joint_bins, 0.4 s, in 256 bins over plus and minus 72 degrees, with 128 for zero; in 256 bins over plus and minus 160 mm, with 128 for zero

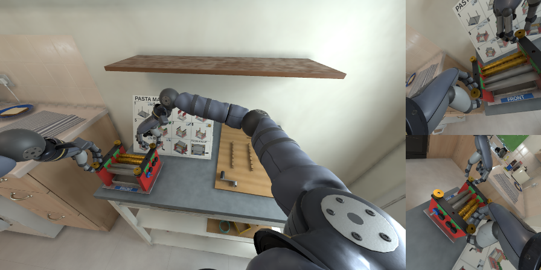R joints 81 37 -73 84 94 -66 -20, 601 -101 143, 0 0 -100, 43 90 0, 28, tips 15 25 124, 24 68 125, 6 69 125, -10 40 65, -22 39 57. L joints 89 39 -86 96 69 -63 36, 612 108 142, 0 0 -100, -90 43 0, 28, tips 15 -25 125, 23 -68 125, 6 -68 125, -10 -40 64, -21 -40 58. Torso joints 679. Base. Head -33 39. Camera 121 -47 542, 65 -43 -63, -55 -84 0

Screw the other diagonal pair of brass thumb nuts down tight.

131 104 132 80 154 82 35 73 128 128 128 128 128 128 128 128 128 128 128 128 128 128 130 130 109 124 125 105 80 211 76 128 128 128 128 128 128 128 128 128 128 128 128 128 128 128 132 128 128 128 128 128
